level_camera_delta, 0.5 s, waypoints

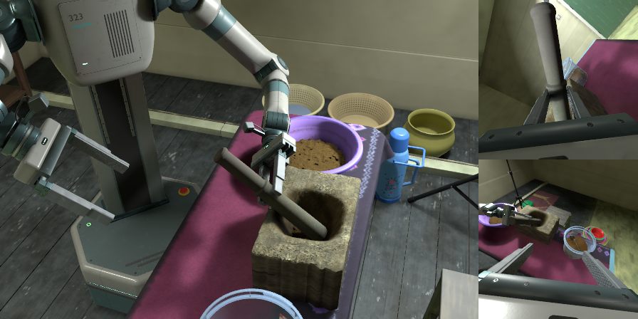R -266 619 669, 74 68 -1, -2 1 -100, 128. L 36 834 867, -11 10 -99, -65 74 15, 44. Camera 1036, -3 64 77, 100 5 0

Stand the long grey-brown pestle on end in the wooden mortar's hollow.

R499500500 L499503501501500504490
